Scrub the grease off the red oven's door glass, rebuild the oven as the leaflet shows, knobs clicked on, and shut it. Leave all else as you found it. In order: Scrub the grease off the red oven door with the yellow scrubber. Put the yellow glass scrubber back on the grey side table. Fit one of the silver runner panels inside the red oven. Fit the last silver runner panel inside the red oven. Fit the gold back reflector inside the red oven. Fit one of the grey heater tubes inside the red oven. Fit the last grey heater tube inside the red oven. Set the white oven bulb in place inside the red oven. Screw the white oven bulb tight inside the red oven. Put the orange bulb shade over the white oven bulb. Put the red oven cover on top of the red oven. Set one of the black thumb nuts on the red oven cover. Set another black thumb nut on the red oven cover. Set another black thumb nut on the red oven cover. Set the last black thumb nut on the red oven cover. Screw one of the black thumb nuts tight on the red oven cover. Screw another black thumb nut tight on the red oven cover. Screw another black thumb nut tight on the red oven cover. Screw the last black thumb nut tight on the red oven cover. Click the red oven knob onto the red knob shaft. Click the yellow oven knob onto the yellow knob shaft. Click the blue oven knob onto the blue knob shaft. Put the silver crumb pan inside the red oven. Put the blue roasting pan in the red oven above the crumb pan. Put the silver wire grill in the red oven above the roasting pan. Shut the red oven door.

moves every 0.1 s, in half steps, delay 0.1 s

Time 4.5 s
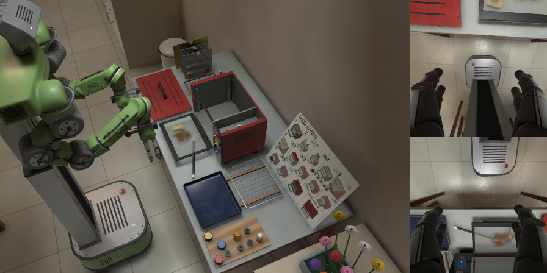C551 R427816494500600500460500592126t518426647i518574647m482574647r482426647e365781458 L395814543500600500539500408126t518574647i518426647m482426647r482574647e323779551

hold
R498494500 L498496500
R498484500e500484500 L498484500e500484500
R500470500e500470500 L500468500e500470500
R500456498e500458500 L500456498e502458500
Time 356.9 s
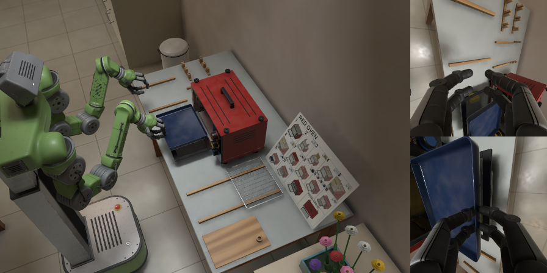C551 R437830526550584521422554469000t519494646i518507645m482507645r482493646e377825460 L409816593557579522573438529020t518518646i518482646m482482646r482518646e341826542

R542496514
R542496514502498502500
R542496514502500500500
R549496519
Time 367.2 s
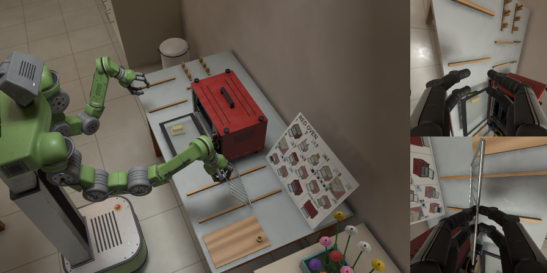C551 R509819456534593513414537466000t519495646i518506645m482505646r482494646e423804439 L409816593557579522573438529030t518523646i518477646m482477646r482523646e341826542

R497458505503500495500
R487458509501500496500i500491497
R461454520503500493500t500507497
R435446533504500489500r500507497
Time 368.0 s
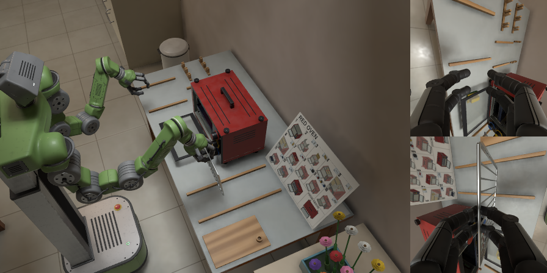C551 R492797469546587517419549468000t519496646i518505645m482503645r482497645e414800444 L409816592558578523573438529030t518523646i518477646m482477646r482523646e341826542

R445462603t500507497 L545504440509500482500
R454468607 L560506419510500476500
R458468608 L569502403511500471500
R456472608i500489495m500488495 L572502398511500471500
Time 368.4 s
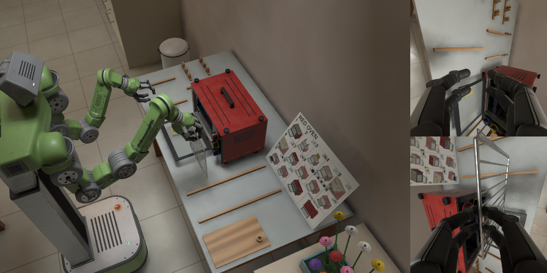C551 R481790491547587518420550468000t519495647i518506646m482506646r482495646e406793454 L420817579568568527563427525030t518523646i518477646m482477646r482523646e340834535

R456476607 L571502396512500469500
R456480600502500500500r500511495e484470552 L571504394512500469500e479518476
R459486594 L568504391512502469500e466520474
R462488587e493488526 L564504392512502469500e474518483
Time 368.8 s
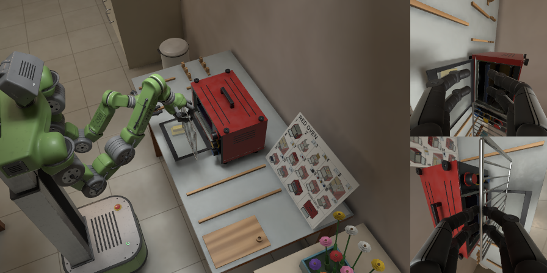C551 R473786514547587518419550468000t519495647i518507646m482506647r482495646e403787466 L436817557580550533546413518030t518523646i518477646m482477646r482523646e334841526

R463492583e489486549 L557504397511500471500e486508492
R465494580t500503498i500495498m500495498r500504498 L551502404509500474500
R470496567m500495498r500503499 L536502426508502478500
R477498547i500496498 L525502452506502487500
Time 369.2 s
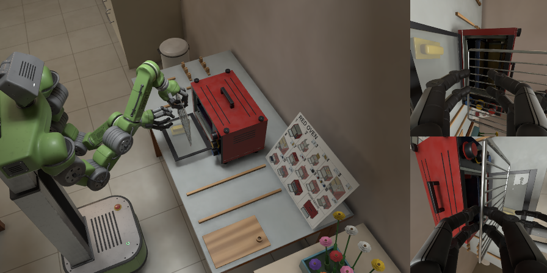C551 R466784532547587518420550468000t519495647i518507646m482506647r482494646e400783476 L448818535588530536528405512030t518523646i518477646m482477646r482523646e331843523

R486496523m500496497 L527500482503502493500
Rt500503499m500496498r500504498 L536500505
R497498496 L542500516
L542498518
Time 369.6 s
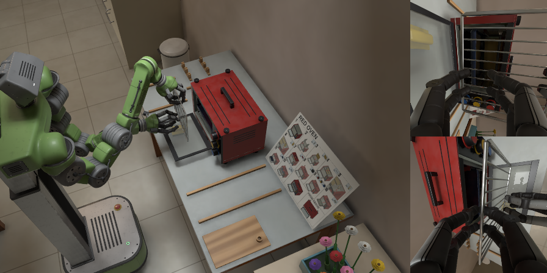C551 R463784537547587518420550468000t519495646i518508646m482507646r482494646e399782480 L455818533590525536524403510030t518523646i518477646m482477646r482523646e334844522

R491498496 L538498517
R484500493 L533496514
R478504490 L529496511502500498500
R473508487i500496498 L527498511501500496500
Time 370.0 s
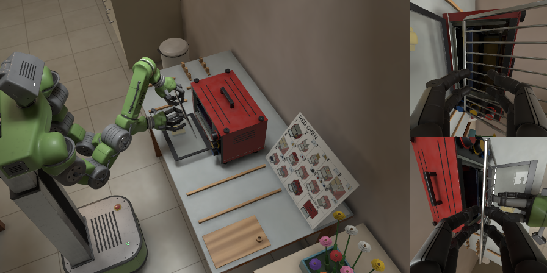C551 R462785536547586519420550468000t519495647i518508646m482507647r482494646e398783479 L463817536590525536523403510030t518523646i518477646m482477646r482523646e341843521

R468516484 L522500508502500491500
R464524485 L518502507506500489500
R462532485 L511504506508500486500
R462534485 L507502503507500482500
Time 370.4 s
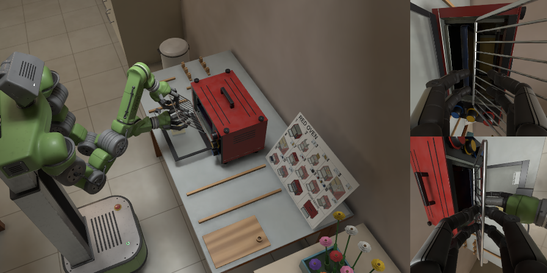C551 R455789534547586519420551468000t519495647i518508646m482507646r482494646e394787476 L468818538591518536517402507030t518523646i518477646m482477646r482523646e344843522

R466536484t500502498 L504502501507500482500
R471538485t500504498i500494498m500494497r500506498 L504502501507500482500t501500501r500500501
R477532488t500505498i500493497m500492496r500507497 L504500501507500484500
R482522493i500493497r500508497 L502500500506500487500
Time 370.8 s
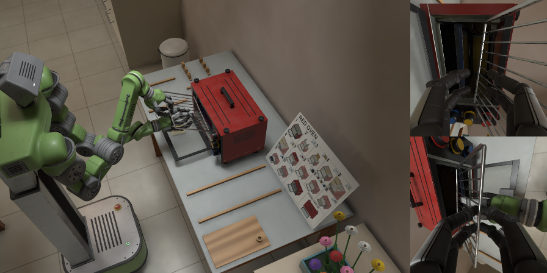C551 R449797531547586519420551468000t519495646i518506646m482506646r482494646e389795472 L470818539593505537504400502030t519523647i518477646m482477646r482523647e341844522

R489510496 Lr500501500
Rt499505498i500493497m500492497 L500498500502500498500t500501500
R498500498t499506497i500492496m500490496r500509496
Rt499507497i500490496m500489496r500511496
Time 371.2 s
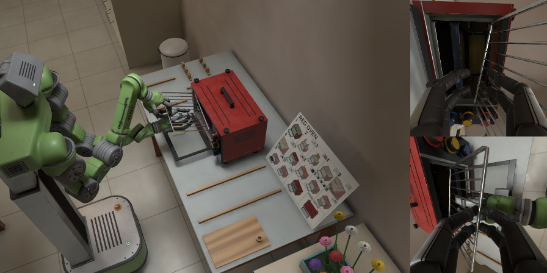C551 R447800530547586519420550468000t519496646i518506646m482506646r482494646e387797471 L470818539593499537499400500030t519523647i518477646m482477646r482523647e339845522

R498498498m500489495r500511495 Lt499500499
Rt500507497i500490496
Rm500488495r500511495 L500498498498500500500
L497500496494496499500t500501500
Rt500507497 L497502493488494500500r500499499
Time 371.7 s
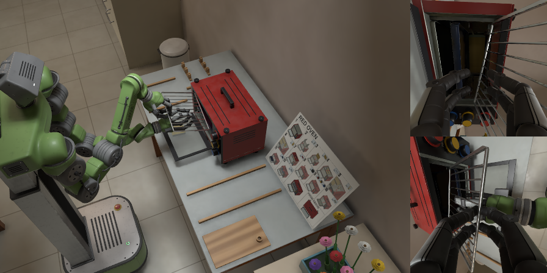C551 R447800530547586519420550468000t519496646i518505646m482506646r482494646e387797471 L470818539593499537499400501029t518522646i518477646m482477646r482524647e339845522

L498502492486494501500
L498500492484492501500
L498502492484492501500
L497500493486494501500
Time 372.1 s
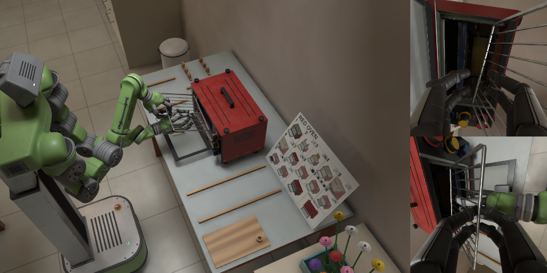C551 R447800530547587519420550468000t519496646i518505646m482506647r482494646e387797471 L469819538591504542499401512030t518523646i518477646m482477646r482522646e341845521

L497500494490496500500
L499498496494498499500
L500500498496498501500t500501501r500501501
hold
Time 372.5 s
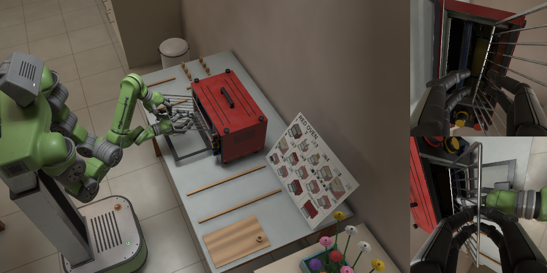C551 R447800530547587519420550468000t519496647i518505646m482506647r482494646e387797471 L469820537590506544498402518030t518523646i518477646m482477646r482522646e342845521

Rr500512495
Rm500488494 Lr500501500
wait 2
R502498502 L504496499496498499500t500499499
R509498504 L513496502493498497500r500502500
R520498508 L524496506493498497500
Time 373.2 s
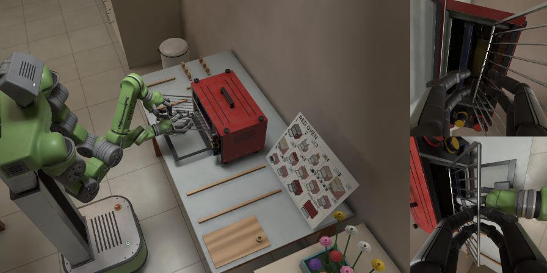C551 R447800531547586519420550468000t519496647i518505646m482506647r482495646e387797471 L470820537589507544498402520031t518524647i518477646m482477646r482523647e343844520

R531500512 L535498512496498499500
R542498516 L542498516
R544498518 L546498517498500500500
R542498516 L542498516
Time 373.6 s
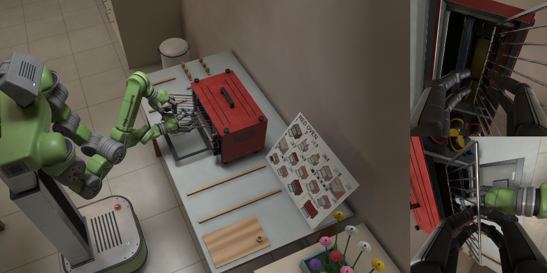C551 R454800533546587518419550468000t519496647i518505646m482506647r482494646e392796474 L477820539589507545496403523030t518523646i518477646m482477646r482524647e349843520

R535498513 L533498514500500500500
R522498508 L522502508r500500501
R511498504 L509506502r500500501
R504496501 L498514500r500499500
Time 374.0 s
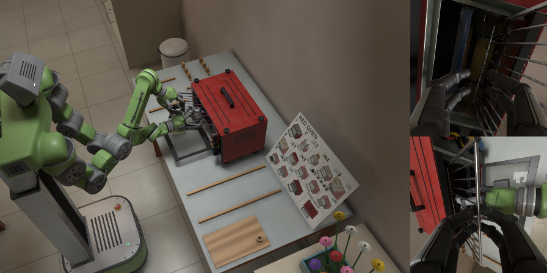C551 R462800536546587518419550468000t519496647i518505646m482506647r482494646e397794477 L485820543589507545496403523030t518523646i518477646m482477646r482524647e356841520

R504496501 L491524498
R504498501500500500500 L475532495500500502500
R504498501t499508496i500490495 L453534497503502504500
R502498500 L420520520511508512500
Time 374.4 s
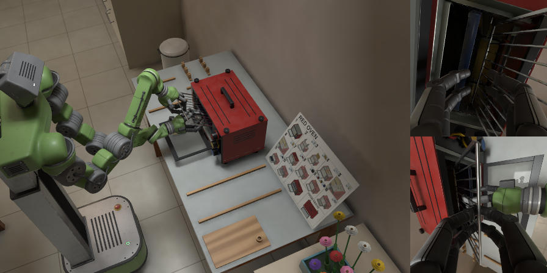C551 R464800537546587518419550468000t519496646i518505646m482506647r482495646e398794478 L483825542589507545496403523030t518523646i518477646m482477646r482523647e353842521

R500498500 L397504547516512521500
Rt500508496 L383496558516514528500
R498500500e502498502 L377498559512512532500e409506506
R508512500502500498500 L375500549501508538500e426498498
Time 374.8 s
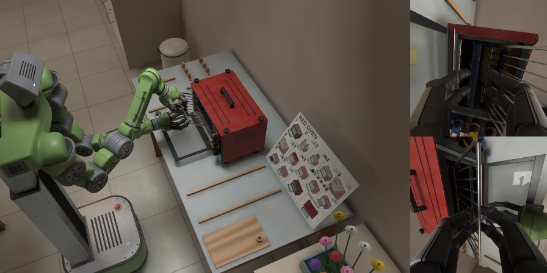C551 R464800537546587518419550468000t518496646i518505646m482506647r482495646e398793478 L463828550591516539511402514030t518523646i518477646m482477646r482523647e334845524

R519528502 L375506537491506547500e450490494
R528542507503500493500 L378520522481504557500e483486495
R534550510504500489500 L387534508476500564500
R537552513507500484500 L420544489475500562500
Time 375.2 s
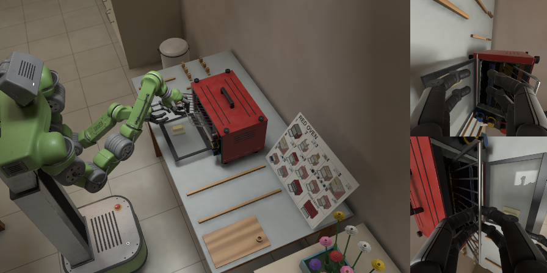C551 R468805539548585519421552468000t519496646i518505646m482506647r482495646e399797478 L436831559582546533543411517030t518523646i518477646m482477646r482523647e322844523

R539550513508500480500 L455546478477500551500
R539548513511500475500 L482530481486500531500
R539546513513500471500
R531536510511500473500
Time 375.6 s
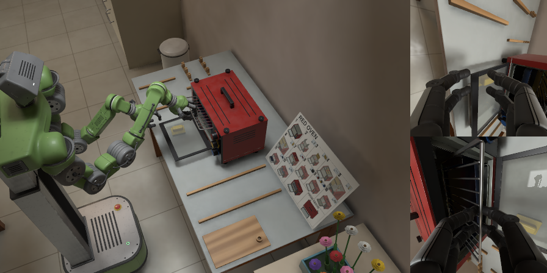C551 R477816542559577523428564471000t519496646i518507646m482506647r482495646e398808476 L424840556561576524570435528030t518523646i518477646m482477646r482523647e328841524

R520528508510500480500
R516520507509500482500
R513520504505500485500
R508510500504500491500
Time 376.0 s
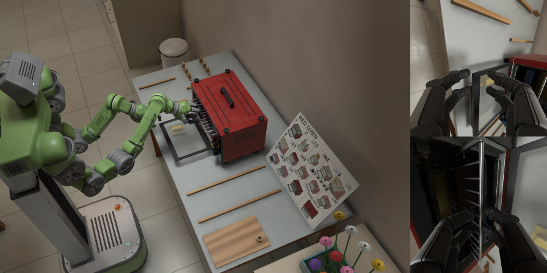C551 R483823544571565528440576476000t519496646i518507646m482506647r482495646e395817473 L424840556560576524571436528030t518523646i518477646m482477646r482523647e329841524

hold
hold
hold
hold
hold
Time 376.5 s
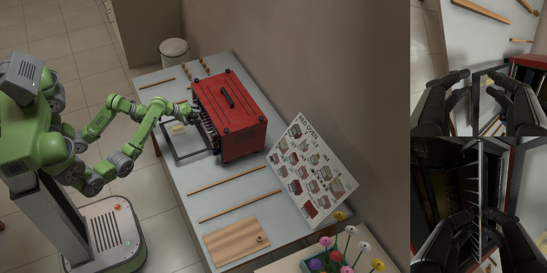C551 R484824545573562529443579478000t519496646i518507646m482506647r482495646e395819472 L424840556560577524571436528030t518523646i518477646m482477646r482523647e329841524

hold
R500500498
hold
hold
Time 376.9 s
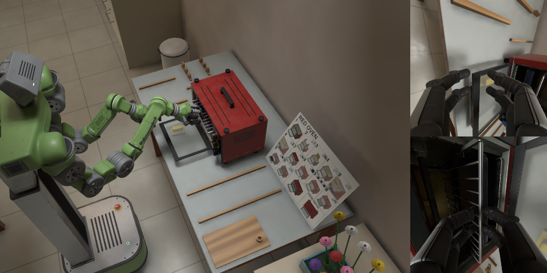C551 R484824545573562529443579477000t519496646i518507646m482506647r482495646e395819472 L424840556560577524571436528030t518523646i518477646m482477646r482523647e329841524

hold
R499498496t500507497i500490496m500490495r500510495
Rt500499499i500497498m500498498r500502498
Rt500491500i500506500m500507500r500493500
R495496497t500489500i500509500m500510500r500490500
R484488493
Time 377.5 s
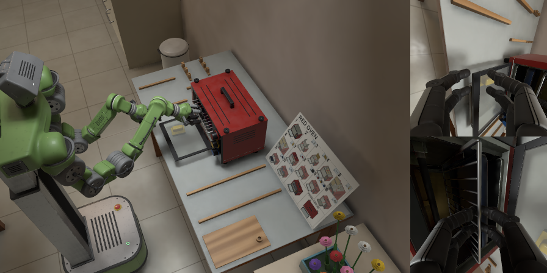C551 R484824544573562529443579477000t519493646i518507646m482507646r482493646e395819472 L424840556560577524571436528030t518523646i518477646m482477646r482523647e329841524

R475480489501500496500t499494501r500493501
R471480487507500484500t499496500r500495500
R471484487512500469500r500496500
R475488489518500456500
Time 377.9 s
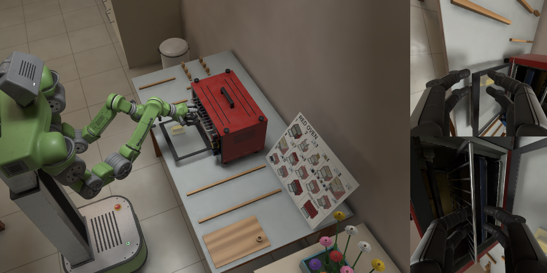C551 R480822543576558530446582479016t518483647i518515646m482516646r482484646e391822470 L424840556560577523571436528030t518523646i518477646m482477646r482523647e329841524

R486494491521500449500i500499500m500499500r500499500
R507498503516500458500t500505499i500494498m500494498r500506498
R527500511511500471500t500509497i500489496m500489496r500512496
R536500515507500482500m500489496
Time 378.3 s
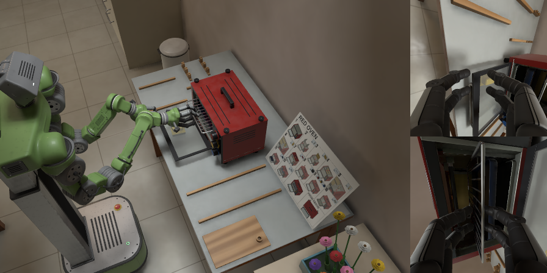C551 R478819542589528535474596489016t518483646i518515646m482515646r482483646e382832461 L424840556560576524571436528030t518523646i518477646m482477646r482523647e329841524

R533502514504500491500t500498501i500505502m500505502r500497502
R529498511503500495500i500510504m500510504
R522498506501500496500i500511504m500511503
R513498504i500507502m500506501
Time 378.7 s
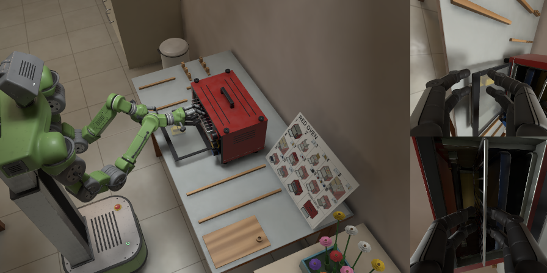C551 R485819545591519536483598493012t518486646i518514646m482514646r482487645e385832463 L424840556560577524571436528030t518523646i518477646m482477646r482523647e329841524

R502496500
R486498492500500502500i500501500
R471498487499500504500m500499499
R455496480497500507500i500497499m500498499
